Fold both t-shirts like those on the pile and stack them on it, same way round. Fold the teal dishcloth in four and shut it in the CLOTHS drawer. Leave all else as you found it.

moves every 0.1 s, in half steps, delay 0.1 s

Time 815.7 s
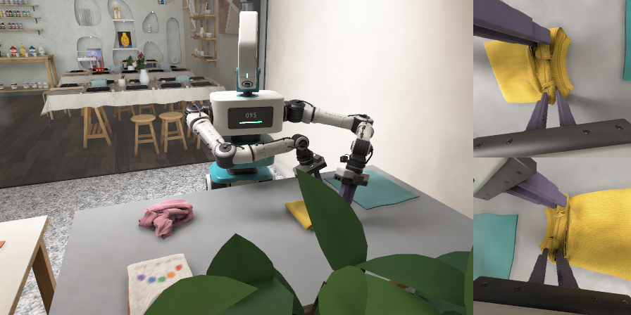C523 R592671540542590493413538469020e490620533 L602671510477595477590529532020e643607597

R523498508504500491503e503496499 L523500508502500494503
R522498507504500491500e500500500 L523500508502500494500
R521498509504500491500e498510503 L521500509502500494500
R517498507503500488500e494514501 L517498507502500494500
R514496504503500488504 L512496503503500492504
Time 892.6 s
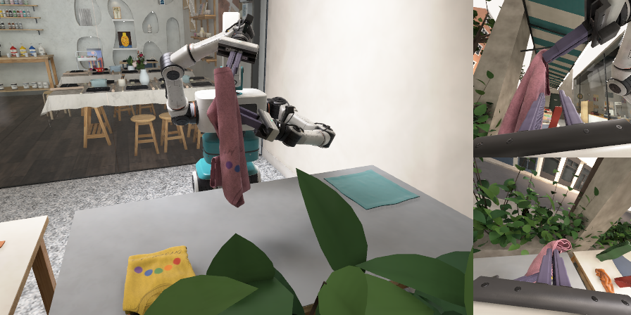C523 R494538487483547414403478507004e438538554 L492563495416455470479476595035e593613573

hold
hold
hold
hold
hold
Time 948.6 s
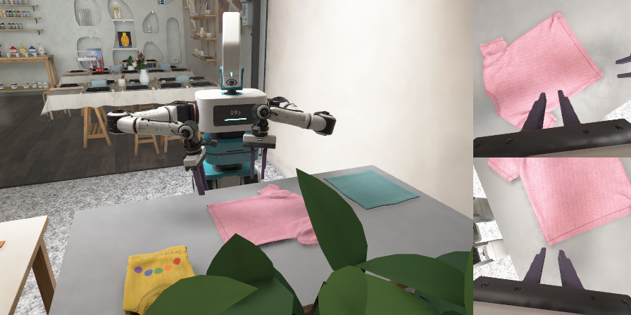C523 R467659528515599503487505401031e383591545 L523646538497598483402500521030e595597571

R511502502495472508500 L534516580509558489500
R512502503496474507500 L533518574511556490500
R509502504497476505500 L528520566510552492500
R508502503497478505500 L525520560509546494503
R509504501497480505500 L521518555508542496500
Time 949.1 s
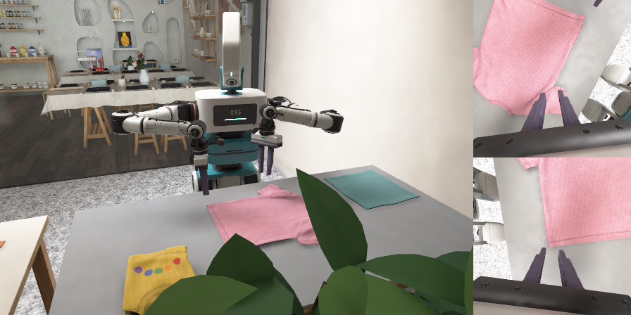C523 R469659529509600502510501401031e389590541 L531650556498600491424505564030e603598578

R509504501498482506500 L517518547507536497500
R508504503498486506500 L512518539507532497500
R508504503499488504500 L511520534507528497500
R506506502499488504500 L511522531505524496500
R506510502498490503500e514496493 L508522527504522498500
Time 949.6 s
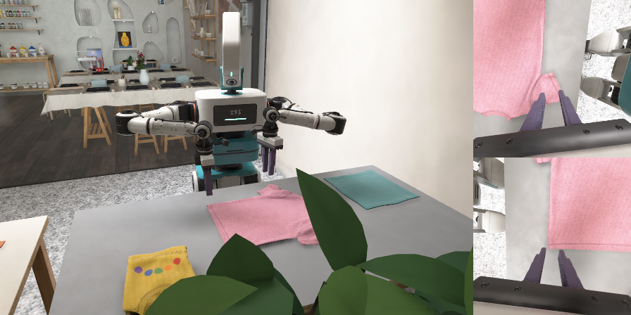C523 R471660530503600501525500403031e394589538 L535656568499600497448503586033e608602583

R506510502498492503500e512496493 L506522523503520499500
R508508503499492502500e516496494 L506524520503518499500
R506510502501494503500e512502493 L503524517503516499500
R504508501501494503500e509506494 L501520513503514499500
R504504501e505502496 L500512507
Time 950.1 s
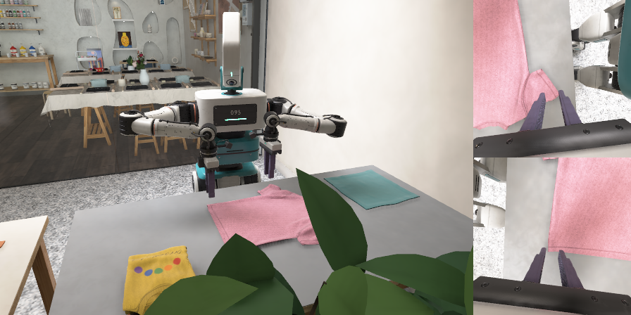C523 R473663530500600500533500405031e398589536 L536662574500600499465501594033e610606586

Re503498499
L500500500500500500500
R500500500
L501500498
R500506500 L503506499
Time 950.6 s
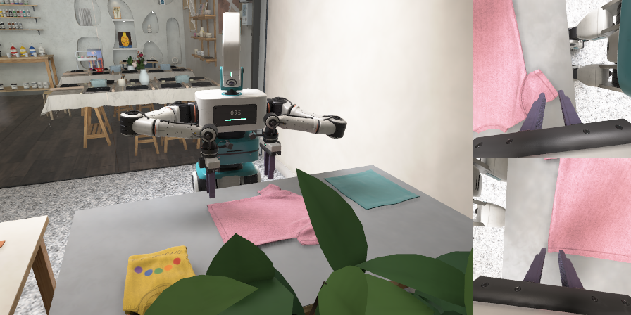C523 R473663530500600500534500406031e399589535 L536663575500600500467500594033e610607586

R501512498 L503512499
R501518498 L503518499
R501522498 L506522499
R501526496 L506526499
R502530497 L506528499
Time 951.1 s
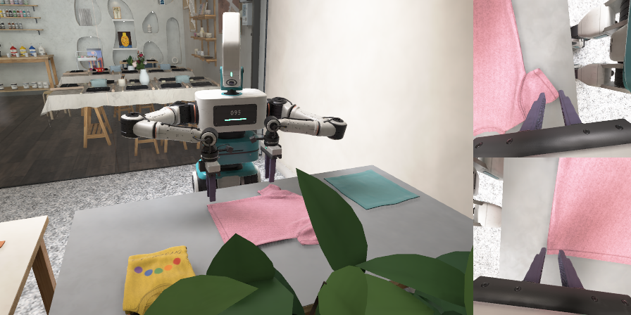C523 R474668530500600500534501406031e399592535 L538669575500600500466500594033e611610589

R502530497 L507530497
R502528497 L508530498
R502528497 L506526499
R501526498 L504524501
R499518497 L504520501
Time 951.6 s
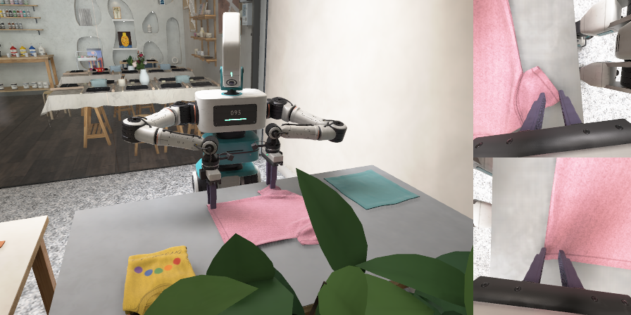C523 R474676529500600501534501406031e401595534 L539676574500600500466500594033e612613591

R501512498 L504512498500500500497
L501506498500500500496
R500504500 L500506500500500500509
hold
hold
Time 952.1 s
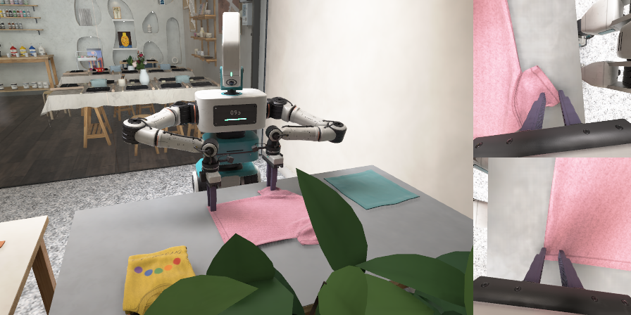C523 R474678529500600500534500406030e401596534 L540678574500600500467500594029e612614592

hold
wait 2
R502504497500500500496 L501506498500500500495
R503504495500500500490 L503506495500500500490
R502504494 L503506495
R502504494501500498490 L503506492500500500490
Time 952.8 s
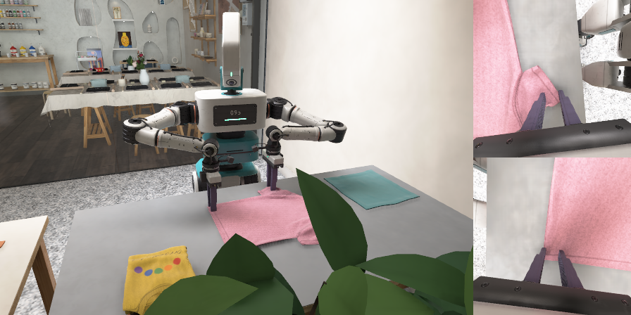C523 R475678528500600500534500406030e401596534 L540678574500600500467500594029e613614592

R502504494 L503504492500500500494
R502504494502500501490 L503504492500498500490
R503504492 L503506492
R502504494500500500497 L504506493500500500490
R502504494 L503504495500500500495
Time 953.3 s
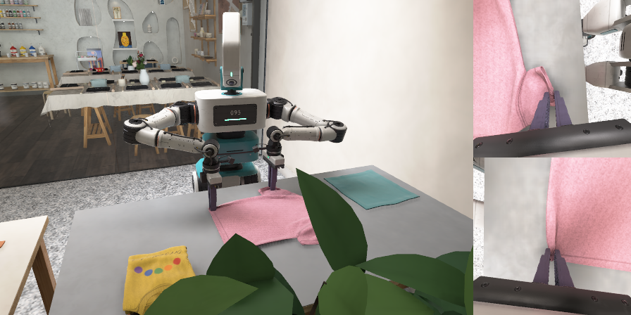C523 R475678526500600500534500406006e402596534 L540678572500600500466500594012e613614593

R502504494500500500495 L502506494500500500494
R502504494 L503506492500500500494
R502504494 L503504492
hold
hold
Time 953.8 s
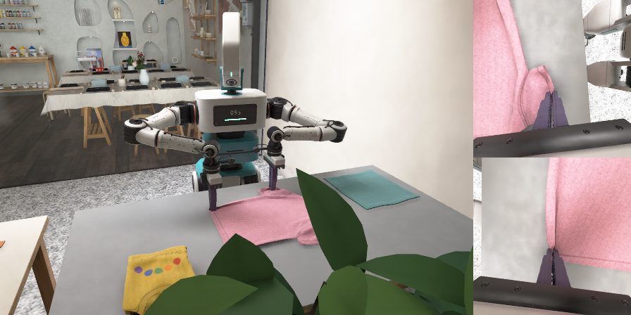C523 R475678525500600500534500406003e402596534 L541678571500600500467500594005e613614593

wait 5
R501502498 L502498497
R501500498502500501500 L503490495503500499500
R499496497 L503480492e502480494
R501492496502500501500 L502474489502500501500
R501490496503500499500 L503474488503500502500
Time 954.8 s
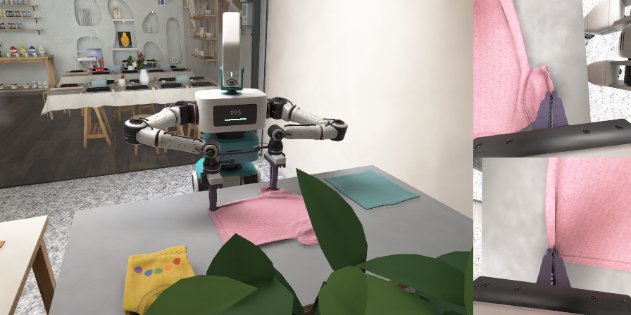C523 R476677525499600501534501406003e403596533 L541674569500600501467499594005e613611592

R502490497503500499500 L505472484504500501500
R501490496503500502500 L508470481504500501500
R502488494503500502500 L508468477503500502500
R504488493 L510468473503500502500
R503488492503500502500 L512468467504500501500
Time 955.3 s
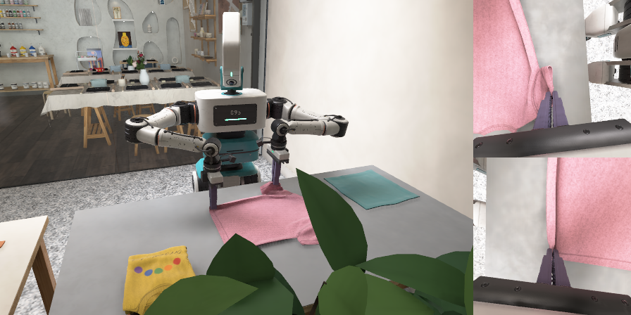C523 R476674523499600504534504406003e404595533 L543666564498600505467495594005e613607591

R504488491504500501500 L514470461504500501500
R505490489504500501500 L514472457504500501500
R503490488503500502500 L515474455504500501500
R504492486503500502500 L517478449503500502500
R504494486503500502500 L519484446505500503500
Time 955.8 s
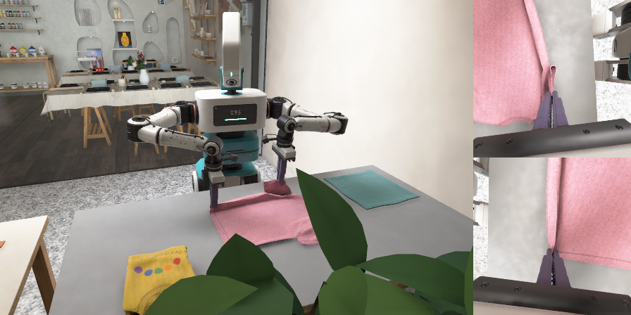C523 R477671520497600508534508406003e406594532 L547658552497600509467490594005e611603588

R506494487504500501500 L520490444506500502500
R504496486504500501500e515492495 L520498444504500501500
R504500486503500502500 L519502446504500501500
R507500486503500502500 L521508447
R504504486 L520514448502500501500
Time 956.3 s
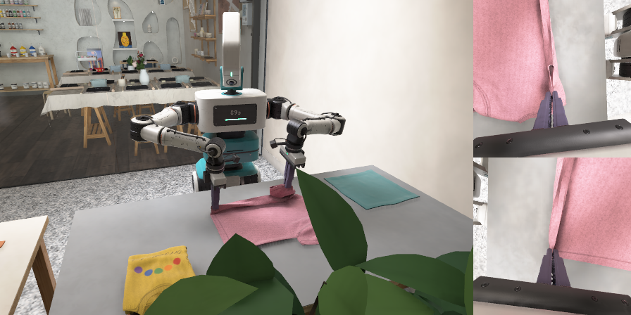C523 R479670517496599512534513407003e410593531 L553656537495599515467484593005e607602582

R503506488504500501500 L517520452503500502500
R504506491504500501500 L514522457504500501500
R504506491503500502500 L514526461504498501500
R502508489503500502500 L513528466
R503510492 L511530472502500501500
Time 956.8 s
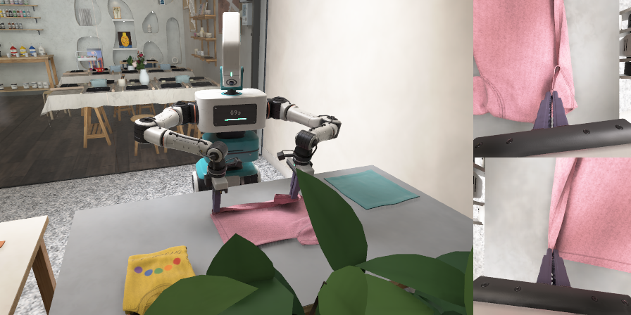C523 R480671513494599516533517407003e414594530 L557662525493598520467479592005e600604576

R502510494502500501500 L509530475503500502500e483502486
R502508494502500501500 L507530478502500501500
R501508496504500501500 L505526482502500501500
R501508498 L503526488
R501508498 L502524489502500501500
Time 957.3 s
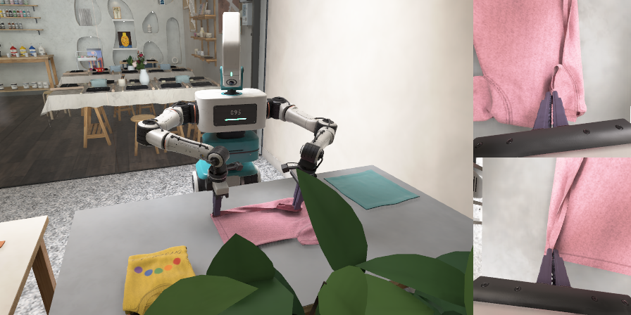C523 R480674512493598519533520408003e416596529 L559671518492597523467475591005e594606572

R501506498502500501500 L503520492
R501506498 L503518495501500498500
L501510498
L500502500500500500500
hold
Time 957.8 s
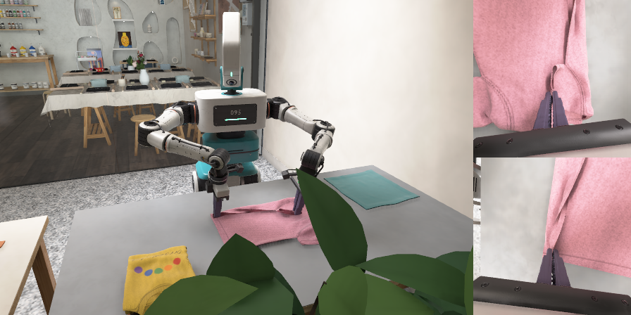C523 R480675511493598519533521408003e417597529 L560675517492597524468474591005e592608571

hold
hold
R501500496 L502500494
R501500491500500500517 L505500489500500500516
R502502494 L504500491
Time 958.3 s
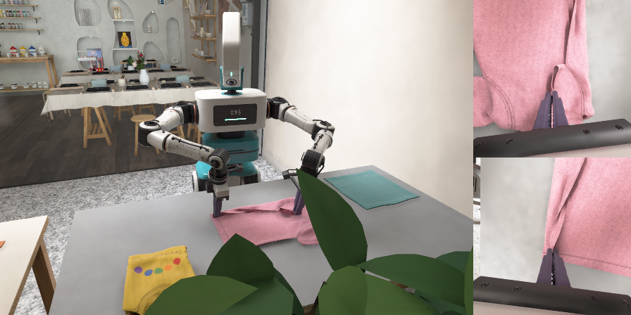C523 R480675511493598519533521408003e418597529 L560675516491597524468474591005e592608571

hold
R501500498
hold
hold
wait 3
R503500495 L502500494
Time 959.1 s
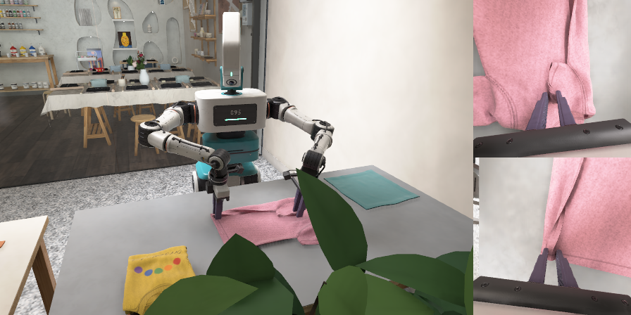C523 R481675510493598519533521408020e418597529 L561675516491597524468474591021e591608570

R505500489 L503500488
R505500484 L505500484498500499500
R505500482 L507500483
R506500480498500499500 L508500481497500501500
R508500477 L509500479496500499500
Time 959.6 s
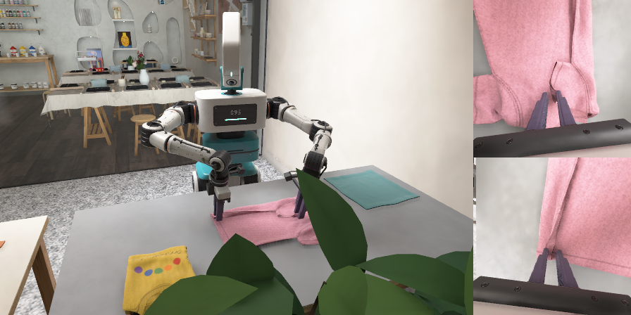C523 R482675507493598520533521408020e421597528 L562675512492597524468475591021e589607568

R510500473497500501500 L510500478497500498500
R511500472496500499503 L508498477497500498500
R512496467494500498500 L509494475492500497500
R513490466492502497504 L512488474491500496504
R515484467491500496500e514486497 L512484474491500496500
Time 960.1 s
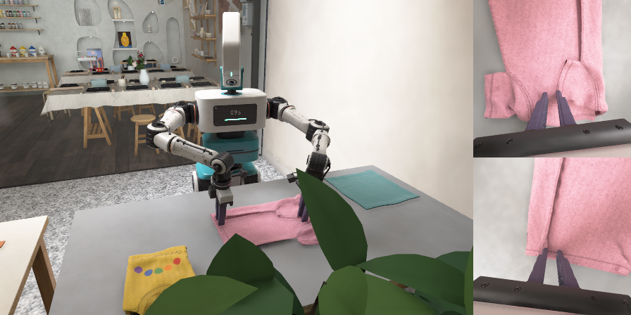C523 R485675499494598517533518407023e426598527 L564674506493598520467479592021e585606566

R513482466491500496500e513484499 L512480474489500495506
R513482466491500496500 L511480476488500497500
R515482467491500496505 L512482479489500498508
R515478469492500497500 L512480482491500496500
R513480473492500497500 L511480483491500496500
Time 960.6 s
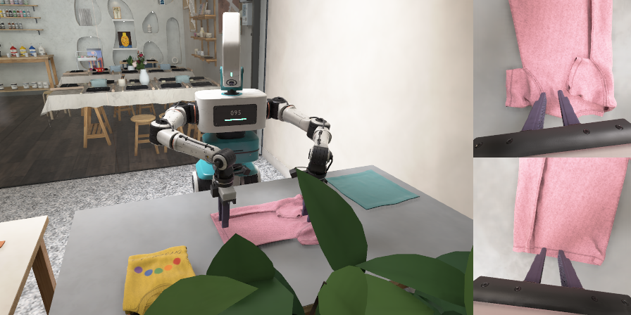C523 R489669489497600508533508406029e430594527 L568668499497600509467491594029e586602566

R514480476492500497500 L512482486491500496500
R512480479492500497503 L510484488492500497504
R510482481492500497500 L509486489492500497500
R508486484494500498500 L507488493494500498500
R504492491
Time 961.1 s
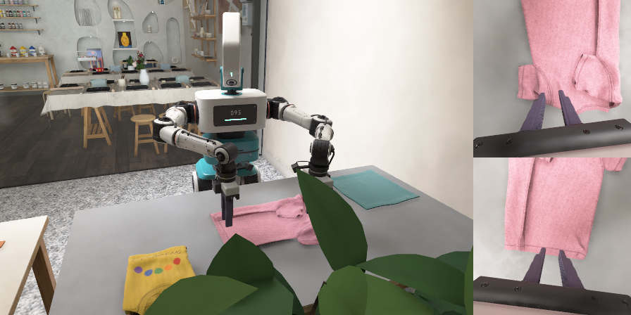C523 R492664483500600502534502406032e432593527 L570664496500600501467499594033e589601568

L501498498
hold
hold
hold
hold
B504500500
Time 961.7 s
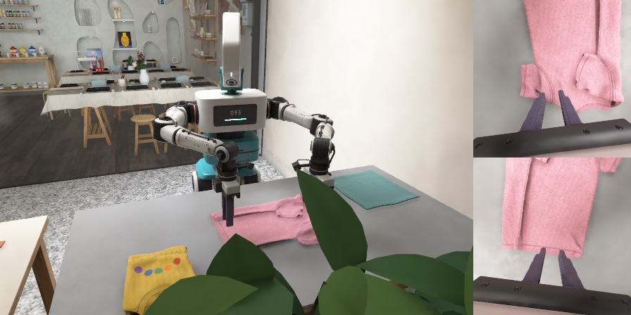C523 R493663482500600500534500406032e433592527 L571663495500600500467500594033e589600568

B516500500
B531500500
B539500500
B536500500
B523500500
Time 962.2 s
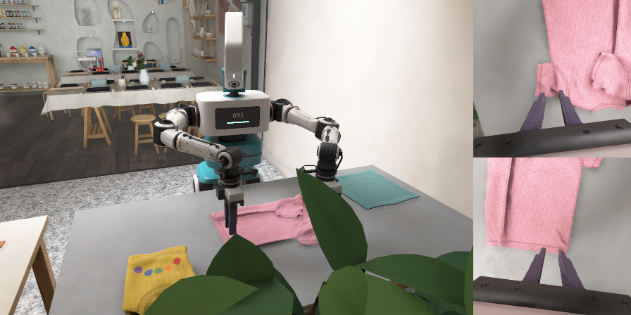C523 R496664467500600500534501406032e437592512 L575664480500600501467499594033e593600553

L498498503498500499500
hold
L501498503
hold
hold
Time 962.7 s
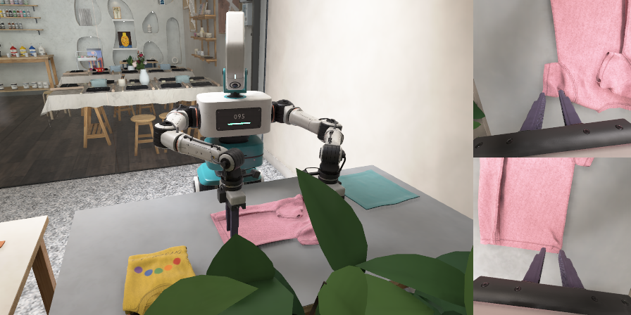C523 R497663466500600500534500406032e437592511 L575663479500600500466500594033e594600551

hold
R500506500 L500506500
R501512498 L499512497
R499518497 L499518497
R499522497 L499522497
R499526497 L502526497
